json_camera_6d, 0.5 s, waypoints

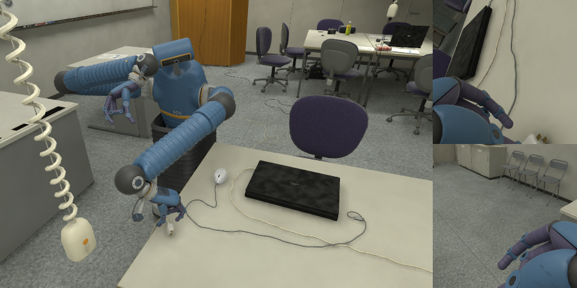R -337 -85 1017, 9 99 -13, -99 7 -15, 36, tips 16 5 144, 15 77 142, 6 35 80, -9 31 71. L -163 261 967, -6 78 62, -94 16 -30, 29, tips 16 -10 144, 15 -72 142, 6 -35 80, -9 -31 71. Camera 1525, 1 -86 -51
{"right": {"position": [-0.337, -0.085, 1.017], "rotation": [0.137, -0.137, -0.981, -0.987, 0.068, -0.147], "gripper": 0.036, "thumb": [0.016, 0.005, 0.144], "index": [0.015, 0.077, 0.142], "middle": [0.006, 0.035, 0.080], "ring": [-0.009, 0.031, 0.071]}, "left": {"position": [-0.163, 0.261, 0.967], "rotation": [0.332, 0.606, -0.723, -0.941, 0.161, -0.297], "gripper": 0.029, "thumb": [0.016, -0.010, 0.144], "index": [0.015, -0.072, 0.142], "middle": [0.006, -0.035, 0.080], "ring": [-0.009, -0.031, 0.071]}}

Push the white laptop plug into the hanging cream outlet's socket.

{"right": {"position": [-0.338, -0.085, 1.017], "rotation": [0.137, -0.136, -0.981, -0.987, 0.068, -0.147], "gripper": 0.034, "thumb": [0.015, 0.006, 0.144], "index": [0.015, 0.077, 0.143], "middle": [0.007, 0.035, 0.080], "ring": [-0.009, 0.031, 0.071]}, "left": {"position": [-0.162, 0.279, 0.977], "rotation": [0.331, 0.613, -0.717, -0.941, 0.163, -0.295], "gripper": 0.026, "thumb": [0.015, -0.011, 0.144], "index": [0.015, -0.070, 0.142], "middle": [0.007, -0.034, 0.081], "ring": [-0.009, -0.032, 0.071]}}
